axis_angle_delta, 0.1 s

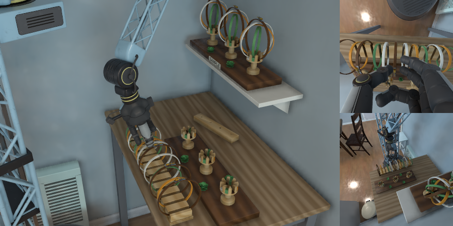R 320 -297 205, 25 -11 -96, 39 92 0, 16, tips 0 -21 176, 30 18 178, 0 19 178, -30 -25 119. Base. Camera -367 -1114 949, 60 61 -51, 71 -70 0

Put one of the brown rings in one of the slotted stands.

position: 0.1 -0.1 -0.5; rotation: -0.67 -0.75 0.02 0.5; gripper: 1.5; thumb: 0.0 0.0 0.0; index: 0.0 0.0 0.0; middle: 0.0 0.0 0.0; ring: 0.0 0.0 0.0
base: 0.0 0.0 0.0
